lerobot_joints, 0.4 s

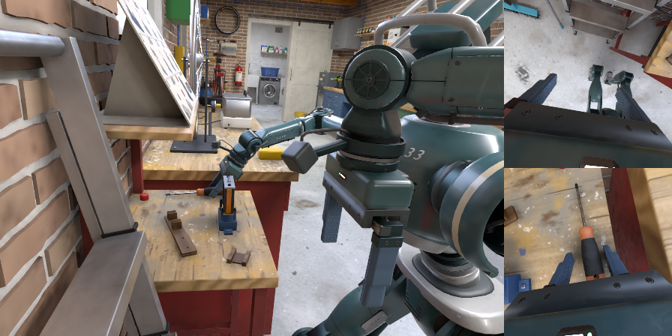R joints 104 90 -116 114 -112 48 -151, 462 -434 21, 57 2 -82, 5 -100 1, 55. L joints -11 126 35 123 -50 86 -133, 320 266 227, 0 0 -100, 0 -100 0, 110. Torso joints 302. Base. Camera 493 573 444, -15 -94 -32, -99 13 6
{"right_j1.pos": 103.8, "right_j2.pos": 90.4, "right_j3.pos": -116.2, "right_j4.pos": 113.8, "right_j5.pos": -111.9, "right_j6.pos": 47.6, "right_j7.pos": -150.9, "right_grip.pos": 50, "left_j1.pos": -11.2, "left_j2.pos": 125.8, "left_j3.pos": 35.1, "left_j4.pos": 123.1, "left_j5.pos": -49.8, "left_j6.pos": 86.3, "left_j7.pos": -133.4, "left_grip.pos": 100, "t1.pos": 302.4, "forward.pos": 0.0, "left.pos": 0.0, "turn_left.pos": 0.0}

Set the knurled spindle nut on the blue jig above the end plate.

{"right_j1.pos": 105.2, "right_j2.pos": 91.1, "right_j3.pos": -113.8, "right_j4.pos": 114.5, "right_j5.pos": -109.6, "right_j6.pos": 50.9, "right_j7.pos": -152.5, "right_grip.pos": 50, "left_j1.pos": -11.2, "left_j2.pos": 125.8, "left_j3.pos": 35.1, "left_j4.pos": 123.1, "left_j5.pos": -49.8, "left_j6.pos": 86.3, "left_j7.pos": -133.4, "left_grip.pos": 100, "t1.pos": 302.4, "forward.pos": 0.0, "left.pos": -0.1, "turn_left.pos": 0.0}
